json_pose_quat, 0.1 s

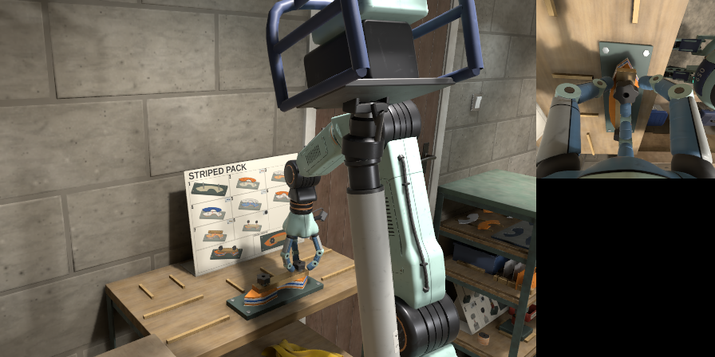R 348 -132 925, -1 0 -100, -82 57 1, 41, tips 0 -28 146, 25 14 146, -25 14 146. Base. Camera -340 767 1480, 64 -72 -27, -74 -67 2
{"arm": {"position": [0.348, -0.132, 0.925], "rotation": [0.005, 0.464, -0.886, -0.004], "gripper": 0.041, "thumb": [0.000, -0.028, 0.146], "index": [0.025, 0.014, 0.146], "middle": [-0.025, 0.014, 0.146]}, "base": [0.000, 0.000, 0.000]}

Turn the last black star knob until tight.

{"arm": {"gripper": 0.036, "thumb": [0.000, -0.025, 0.146], "index": [0.021, 0.012, 0.146], "middle": [-0.021, 0.012, 0.146]}}
